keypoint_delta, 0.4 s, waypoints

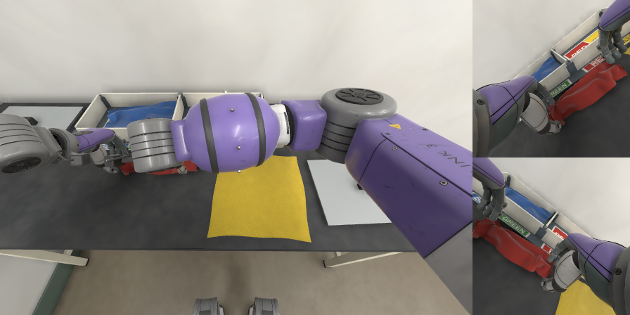R -137 399 273, 0 100 1, -5 -1 100, 38, tips 15 20 124, 21 73 125, 4 73 125, -12 74 122. L -315 399 275, -1 100 1, -4 1 -100, 37, tips 15 -21 124, 21 -72 125, 4 -73 125, -12 -73 122. Base. Head 0 54. Camera 471, 0 81 58, 100 0 0

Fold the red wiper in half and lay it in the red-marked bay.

R498508502502499496503503487t500500500i500500500m500501500r500500500 L508508502498499486500503495t500500500i500500500m500500500 B500500500
